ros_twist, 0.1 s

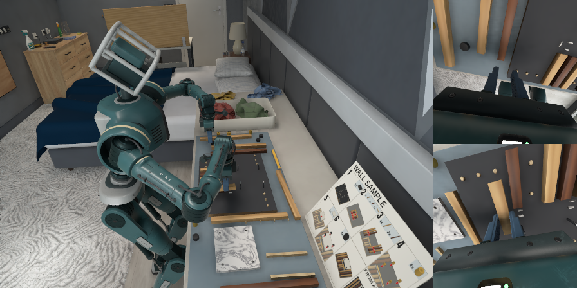R 388 -125 87, 0 0 -100, -3 100 0, 21. L 332 206 122, 0 0 -100, -1 -100 0, 27. Base. Camera 352 -1030 858, 1 85 -53, 100 -4 -5

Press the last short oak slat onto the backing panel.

right_twist: {linear: {x: -0.104, y: 0.174, z: -0.040}, angular: {x: -0.02, y: -0.01, z: -0.12}}
right_gripper: {position: 0.000}
left_twist: {linear: {x: 0.000, y: 0.000, z: 0.000}, angular: {x: 0.00, y: 0.00, z: 0.00}}
left_gripper: {position: 0.027}
cmd_vel: {linear: {x: 0.000, y: 0.000}, angular: {z: 0.00}}
